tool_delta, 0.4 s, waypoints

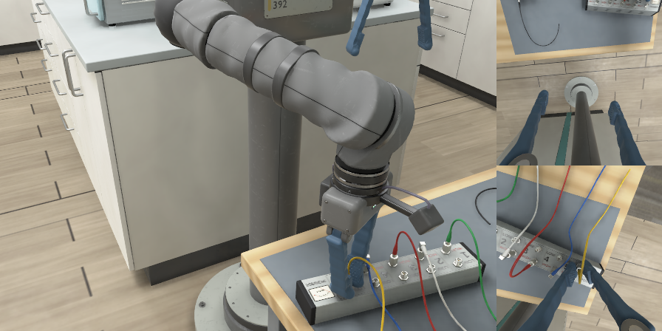R 131 490 505, 0 100 0, -62 0 -78, 10. L 251 284 883, 0 100 0, -98 0 -21, 124. Camera 546, 0 52 86, 100 1 0

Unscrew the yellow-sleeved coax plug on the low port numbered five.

R500500499500500472510 L500500500
